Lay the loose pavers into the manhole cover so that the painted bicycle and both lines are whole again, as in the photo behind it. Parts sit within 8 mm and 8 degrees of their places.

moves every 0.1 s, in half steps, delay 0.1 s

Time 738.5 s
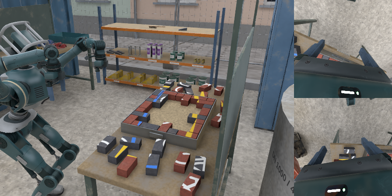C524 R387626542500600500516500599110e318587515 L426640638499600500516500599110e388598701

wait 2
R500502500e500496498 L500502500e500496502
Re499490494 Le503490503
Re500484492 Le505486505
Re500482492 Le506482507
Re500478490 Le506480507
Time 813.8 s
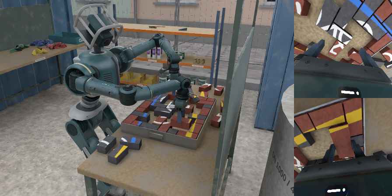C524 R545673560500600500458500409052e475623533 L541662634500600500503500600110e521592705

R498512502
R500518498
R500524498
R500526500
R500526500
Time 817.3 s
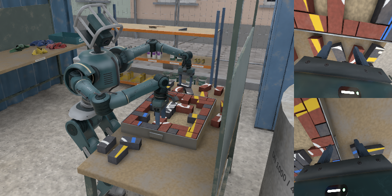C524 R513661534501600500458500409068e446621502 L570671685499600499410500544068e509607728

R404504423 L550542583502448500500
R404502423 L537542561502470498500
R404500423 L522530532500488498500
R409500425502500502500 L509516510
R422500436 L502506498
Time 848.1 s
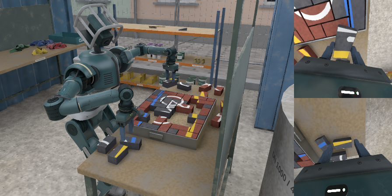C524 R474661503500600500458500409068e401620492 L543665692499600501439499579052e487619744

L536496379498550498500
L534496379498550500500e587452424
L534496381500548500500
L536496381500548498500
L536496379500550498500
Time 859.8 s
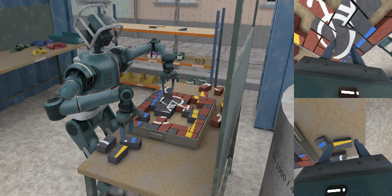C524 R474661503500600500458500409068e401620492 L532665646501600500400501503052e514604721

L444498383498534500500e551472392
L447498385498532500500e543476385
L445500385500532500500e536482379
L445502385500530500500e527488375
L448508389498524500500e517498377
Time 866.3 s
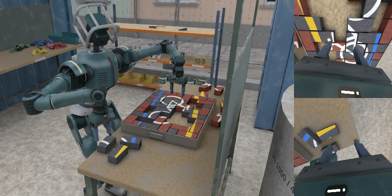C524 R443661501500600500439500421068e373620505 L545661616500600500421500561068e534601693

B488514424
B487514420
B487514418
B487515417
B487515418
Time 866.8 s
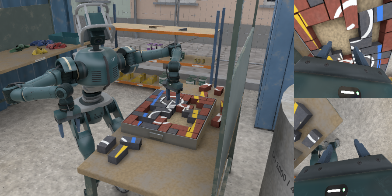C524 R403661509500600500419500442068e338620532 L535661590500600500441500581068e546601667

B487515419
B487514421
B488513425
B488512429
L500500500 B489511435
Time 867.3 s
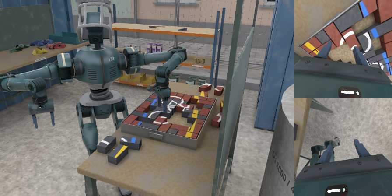C524 R371661526500600500406500465068e311620570 L519661570500600500465500594068e550601638

B490510441
B492509449
B493508457
B494506466
B496504475
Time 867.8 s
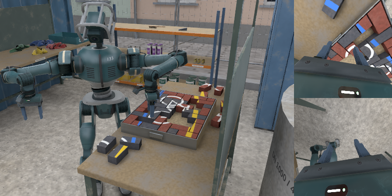C524 R348661546500600500401500487068e300620601 L502661557500600500486500599068e547601618

B497503484
hold
hold
hold
hold
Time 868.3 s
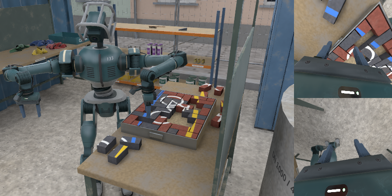C524 R344661551500600500400500491068e298620609 L499661555500600500490500600068e546601613

hold
hold
L480506484500504500500
L457514467500510500500
L438528453500518500500
L430540446500522500500
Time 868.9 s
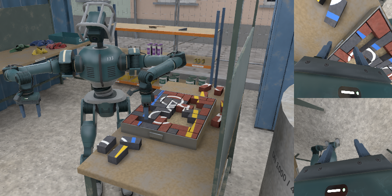C524 R344661551500600500400500491068e299620609 L495663552500600500493500600068e543601608

L428554447500526500500
L435562449498526500500
L452560462498520500500
L470552476498512500500
L487536489
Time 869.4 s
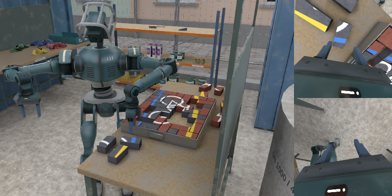C524 R344661551500600500400500491068e299620609 L478676539500600501515499599068e528607592

L495518497
L500506500
L500502500
hold
hold
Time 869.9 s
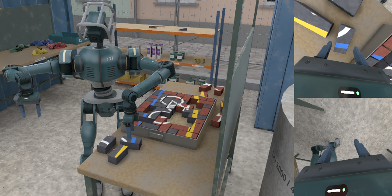C524 R344661551500600500400500491068e299620609 L476681538500600500517500599068e526610590

hold
L500504500500506500500
L500508500500510500500
L500514500500512500500e498500498
L500520500500510498500
L500526500500506498500
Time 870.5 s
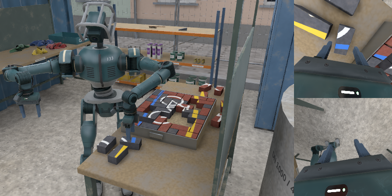C524 R344661551500600500400500491068e298620609 L476684537500600500523500597068e526610590

L500530500
L502526500
L500520500
L500512500
L500508500
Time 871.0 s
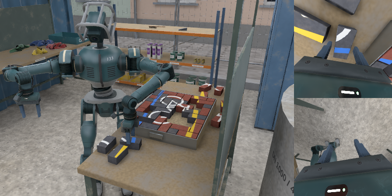C524 R344661551500600500400500491068e298620609 L476690537500600500525500597068e525613589

hold
hold
L500500500500502500473
hold
hold
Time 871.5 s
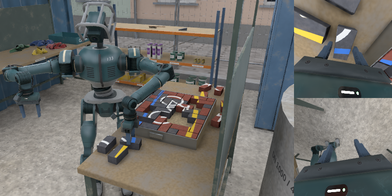C524 R344661551500600500400500491068e299620609 L476691537500600500526500597060e525614589

hold
hold
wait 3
L500464500
L500428502500498500500
L504396509498488502500
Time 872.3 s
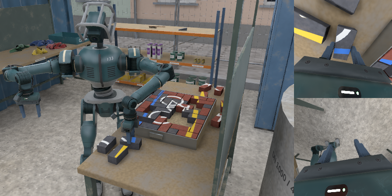C524 R344661551500600500400500491068e298620609 L476689538501600500526499597052e526613590

L510392524500472502500
L516418533500446500500e528452531
L515452540500422500500
L516474543500412500500
L518480543500410500500
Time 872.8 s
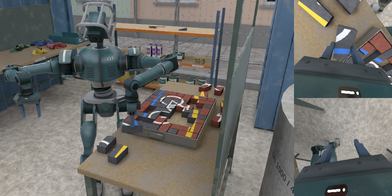C524 R344661551500600500400500491068e299620609 L479668544500600500489500599052e532602596

L520486543500410500500
L521492545500408502500e528490533
L521494545500408502500e526490533
L519494545500410502500e527490535
L519496545500410500500e524494533
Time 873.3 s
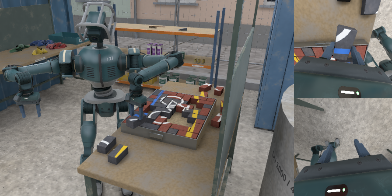C524 R344661551500600500400500491068e299620609 L484665556500600500419500558052e540599605

L519496545500410500500e525494535
L519498545502410500500e525498535
L519498545500408502500e523500538
L521500546500408500500e524502540
L521500545500410500500e524504540
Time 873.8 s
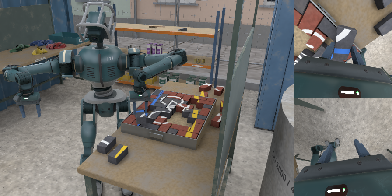C524 R344661551500600500400500491068e298620609 L489666568500600500402500479052e547598615

L519504545502410500500e523508538
L518506543500412502500e519508539
L518516543500426500500
L517522539500444500500
L510520524502468500500
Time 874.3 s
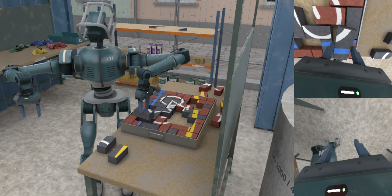C524 R344661551500600500400500491068e298620609 L494668579500600499446500416052e553601625

L504510507
L500504500
hold
hold
hold
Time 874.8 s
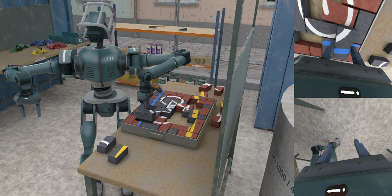C524 R344661551500600500400500491068e298620609 L496672583500600500458500409052e554603628

hold
L495504503
L493514504
L495518503
L498516500
L498518502
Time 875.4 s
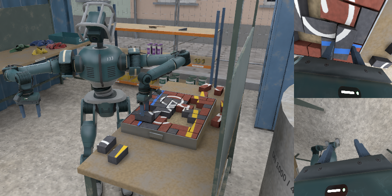C524 R344661551500600500400500491068e298620609 L495675583500600500458500409052e554603626

L500522500
L500526500
L500526500
L500522500
L500516500
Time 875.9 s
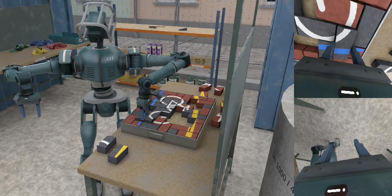C524 R344661551500600500400500491068e298620609 L495682583500600500458500409052e553606625

L500508500
L498504500
hold
hold
hold
L500498502500500500516
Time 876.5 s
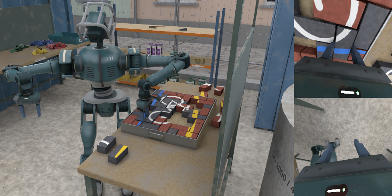C524 R344661551500600500400500491068e298620609 L495685583500600500458500409052e553607624

hold
hold
hold
hold
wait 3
L495470487500506500500e497482497
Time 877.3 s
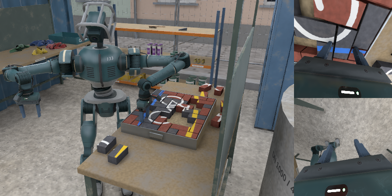C524 R344661551500600500400500491068e298620609 L495684583500600500458500409068e553607624

L487444470500514500500e488468484
L469446437500536500500e468466448
L454466406500560500500e448470418
L446482389500576500500e435480406
L445492385498580500500e430490411
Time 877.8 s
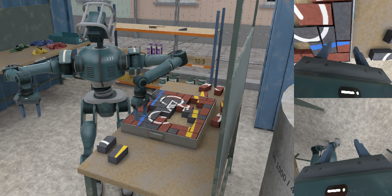C524 R344661551500600500400500491068e298620609 L487674568500600501431500428068e547600614

L445498385498580500500
L444500383498578500500
L446502383500578500500
L446504383498580498500
L447508385498580498500
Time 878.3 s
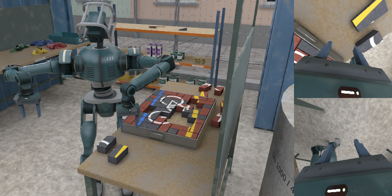C524 R344661551500600500400500491068e299620609 L473673537500600501400500492068e526602592

L450516388498576498500
L459530409498556500500
L471540435498532500500
L488532466498514498500
L499518486
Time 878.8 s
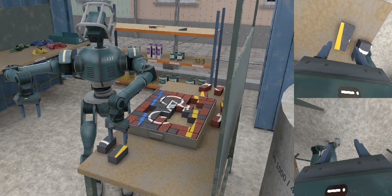C524 R344661551500600500400500491068e299620609 L461680514499600501409499541068e500612578

L503508497
hold
hold
L502500500
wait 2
L500512500500508500500
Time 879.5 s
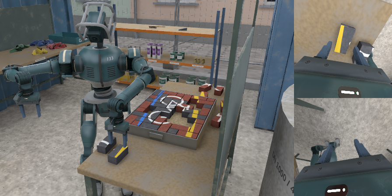C524 R344661551500600500400500491068e298620609 L462681514500600500409500542068e498614578

L498522500500512500500
L498532500500512500500
L500532500
L500530500
L500522500
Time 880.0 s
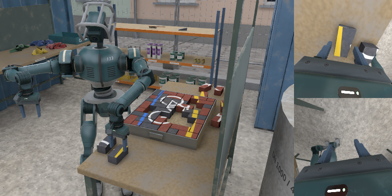C524 R344661551500600500400500491068e298620609 L462688514500600500412500548068e497617578

L498514500
L500508500
hold
hold
L500498500500500500473
hold
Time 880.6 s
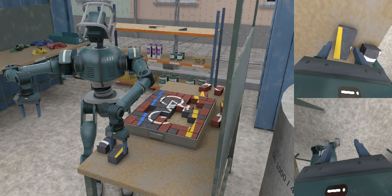C524 R344661551500600500400500491068e298620609 L462691514500600500412500548068e497619578

hold
hold
hold
hold
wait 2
L500468500
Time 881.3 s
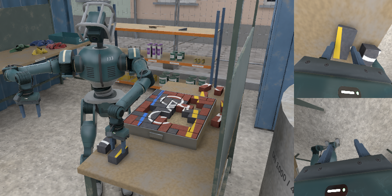C524 R344661551500600500400500491068e298620609 L461691514500600500412500548052e497619578

L502432500
L512398506
L527386518
L558408536
L584440553e598450543
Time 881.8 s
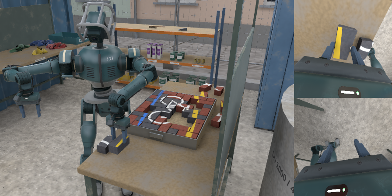C524 R344661551500600500400500491068e298620609 L464673515500600500412500548052e502609579

L603470565500498502500
L608486568500496502500
L608496569502496500500
L606498568
L606498568502498500500
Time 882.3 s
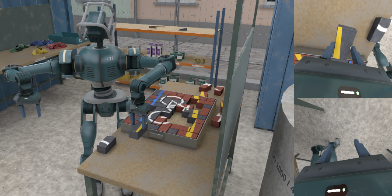C524 R344661551500600500400500491068e299620609 L490665531500600500411500546052e530602594

L608498568500498500500
L608496568500496500500
L606496568
L606496568e552514593
L606498568500498500500e544516593
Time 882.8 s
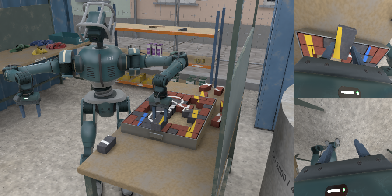C524 R344661551500600500400500491068e298620609 L518665549500600500410500544052e549605617

L605498566500496500500e535518590
L605498566
L605502566502498500500
L601506565
L584518554500498498500
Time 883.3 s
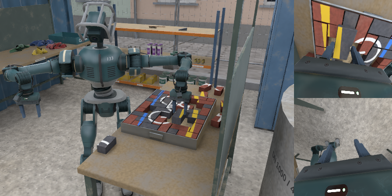C524 R344661551500600500400500491068e298620609 L546666567500600500409500543052e558611641

L562526539
L533522519
L510510506
L500502500
hold
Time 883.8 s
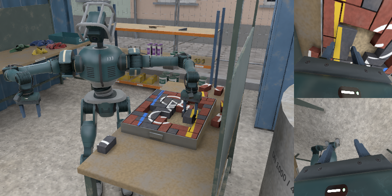C524 R344661551500600500400500491068e298620609 L560671576500600500409500542052e560615651

hold
hold
L498496500
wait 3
L498504500
L497514503
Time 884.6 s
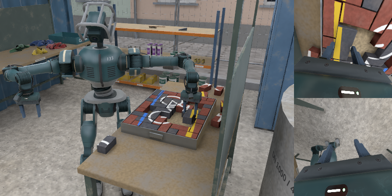C524 R344661551500600500400500491068e298620609 L560671576500600500409500542052e560615651

L497518503
L498516500
L500518500
L500522500
L500526500
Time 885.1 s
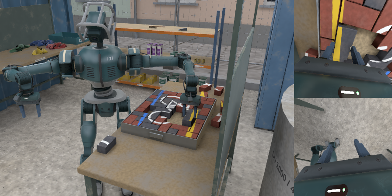C524 R344661551500600500400500491068e298620609 L559677576500600500409500542052e560616651

L500526500
L500520500
L498516500
L498508500
L500502500
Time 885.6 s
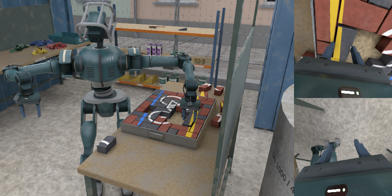C524 R344661551500600500400500491068e298620609 L559684576500600500409500542052e560616650

L500498500
hold
hold
hold
L500500500500500500516
hold
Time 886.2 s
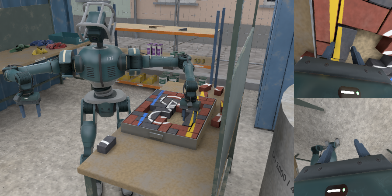C524 R344661551500600500400500491068e298620609 L559684576500600500409500542052e560616650

hold
hold
hold
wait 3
L507472505
L521448510500502500500
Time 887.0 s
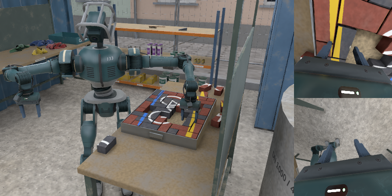C524 R344661551500600500400500491068e298620609 L559684576500600500409500542068e560616650

L550446521500508500500
L581462533500512500500
L600480541500516500500
L604490544502516500500
L606498543502516500500
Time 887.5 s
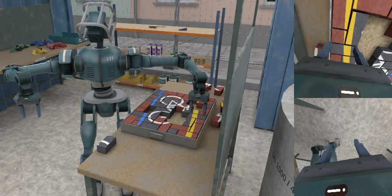C524 R344661551500600500400500491068e298620609 L575674583500600499413500549068e560617656

L606504543500516500500
L604510544500518498500
L600516541500516498500
L579528531502512498500
L556536520502508498500
